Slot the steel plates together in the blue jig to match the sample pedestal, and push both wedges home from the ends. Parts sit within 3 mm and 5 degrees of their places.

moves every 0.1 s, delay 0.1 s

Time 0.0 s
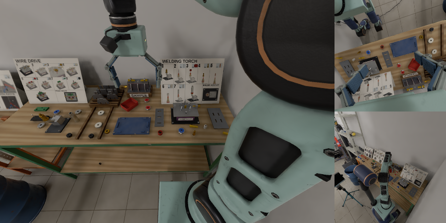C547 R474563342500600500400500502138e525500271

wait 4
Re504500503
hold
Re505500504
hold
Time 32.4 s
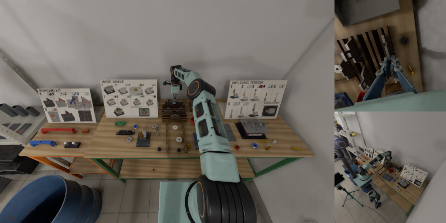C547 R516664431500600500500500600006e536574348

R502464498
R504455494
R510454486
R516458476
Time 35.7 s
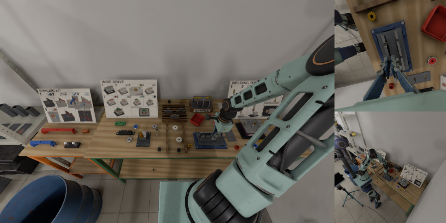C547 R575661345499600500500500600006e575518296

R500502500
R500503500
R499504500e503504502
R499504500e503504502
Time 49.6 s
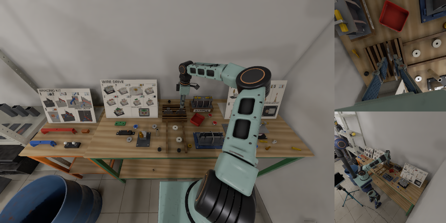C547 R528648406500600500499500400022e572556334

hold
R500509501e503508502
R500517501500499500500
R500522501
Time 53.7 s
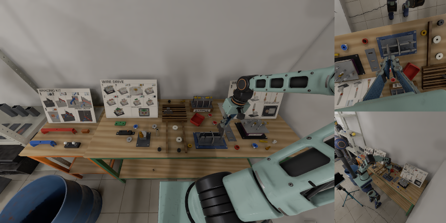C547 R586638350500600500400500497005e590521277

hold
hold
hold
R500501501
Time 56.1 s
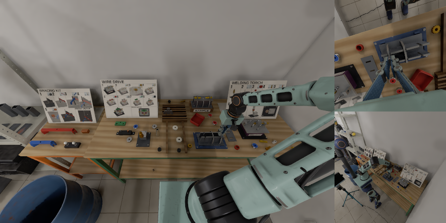C547 R587657349500600499400500501005e596529285

hold
R500500500
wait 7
R500500500500500500516
hold
hold
hold
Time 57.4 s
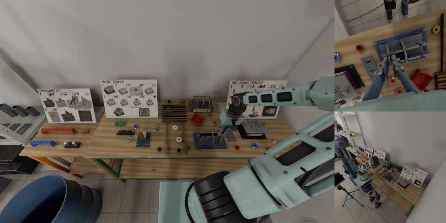C547 R587657349500600499400500501022e596529285

R500498500
R500489500
R498481501500498500500
R489480507500490500500
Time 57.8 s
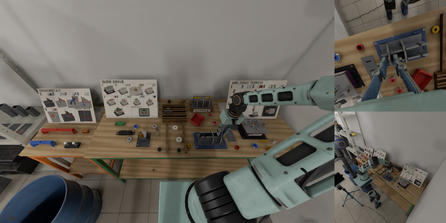C547 R587655349500600500400500501022e595528283

R480484514500482500500
R472491519499479500500e500505514
R466496523500477500500e501510521
R460499527500475500500
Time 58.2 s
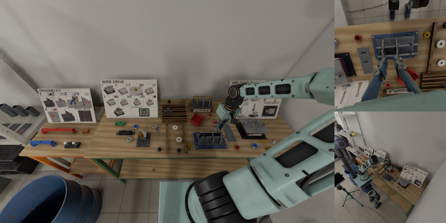C547 R579648355500600499402500479022e594527285

R456500529500476500500
R454500531500478500500
R455499531501479500500e490515535
R454499531501480501500e489517535
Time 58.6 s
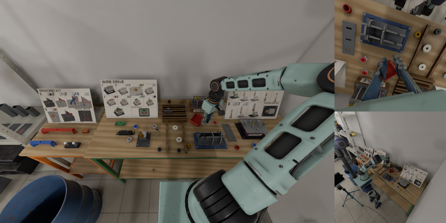C547 R558648369500600499418500442022e590534303

R455500530500481501500e485517535
R454500531500481500500e481518535
R454500531501480500500
R455500531501480500500
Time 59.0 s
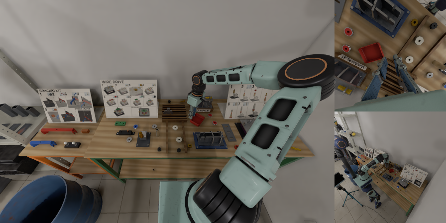C547 R538648382500600499439499421022e581541319

R455500530501480500500
R456500530501478500500e473521530
R456500529501476501500e473523528
R462500526501478501500e473520523
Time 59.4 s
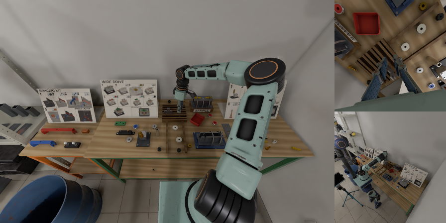C547 R519648396500600499468499405022e569551333

R466500522501480500500e473517519
R472500518501484500500e477514514
R479500515501488500500
R489500508501493500500
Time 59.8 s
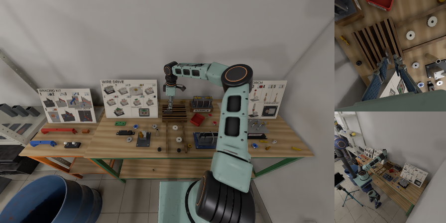C547 R505648405500600499495499400022e558558340

hold
hold
hold
R500509501
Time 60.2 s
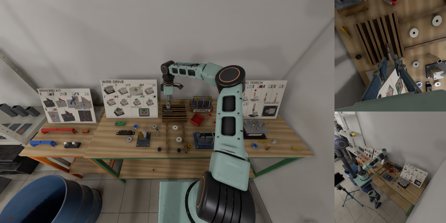C547 R503648406500600500500500400022e557558341

R500517501
R500522501
R500520501501499500500
R500519500
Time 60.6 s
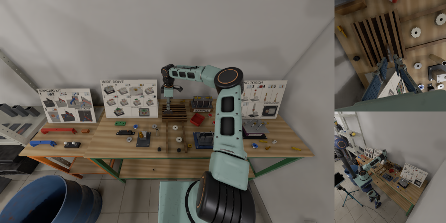C547 R503654407500600500499500400022e557561342

R500516500
R500509500
hold
hold
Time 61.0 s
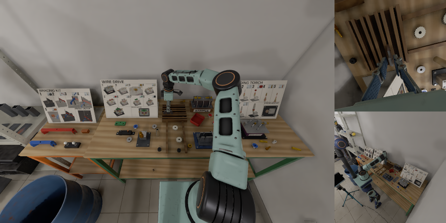C547 R504660407500600500500500400022e557563342

R500500500500500500478
hold
hold
hold
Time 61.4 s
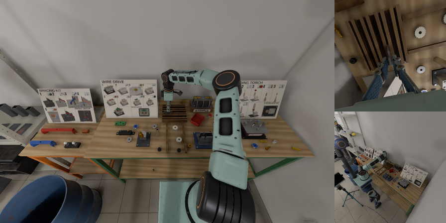C547 R504660407500600501500501400010e557563343

hold
hold
hold
hold
R500490500e502498499
